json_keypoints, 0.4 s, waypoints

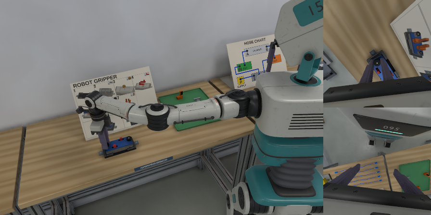R 290 -22 320, 0 0 -100, 0 100 0, 128. L 106 811 50, 0 0 -100, 100 -4 0, 25. Base. Camera -736 478 868, 81 5 -59, 3 -100 -5
{"right": {"points": [290.4, -21.7, 440.2, 290.4, -95.7, 320.1, 290.4, 52.3, 320.2]}, "left": {"points": [105.7, 811.5, 170.0, 128.7, 810.2, 50.0, 83.7, 812.1, 49.9]}, "base": [0.0, 0.0, 0.000]}

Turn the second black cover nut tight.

{"right": {"points": [290.3, -21.9, 440.4, 290.3, -95.9, 320.4, 290.3, 52.1, 320.5]}, "left": {"points": [106.2, 811.2, 170.1, 116.1, 796.2, 50.1, 96.4, 826.2, 50.1]}}
